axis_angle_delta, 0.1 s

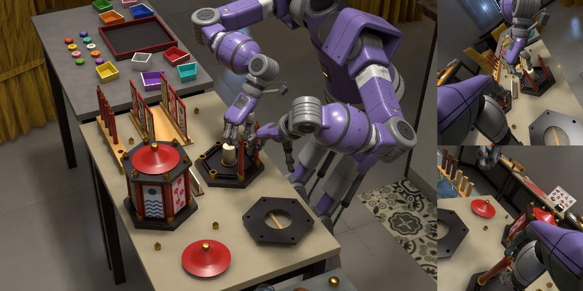R 411 145 128, 3 0 -100, 94 35 3, 28, tips 15 26 125, 24 68 125, 7 68 125, -10 40 66. L 415 364 223, 1 0 -100, -36 93 0, 96, tips 15 12 123, 21 -106 124, 4 -106 125, -13 -107 122. Base. Camera 1036 1502 1270, -30 -73 -61, -92 39 -2

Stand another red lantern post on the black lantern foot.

right position: 2.3 -2.3 2.8; rotation: -0.02 0.02 -1.00 1.9; thumb: 0.0 0.0 0.0; index: 0.0 0.0 0.0; middle: 0.0 -0.1 0.0; ring: 0.0 0.1 -0.1
left position: 0.0 0.0 0.0
base: 0.0 0.0 0.0
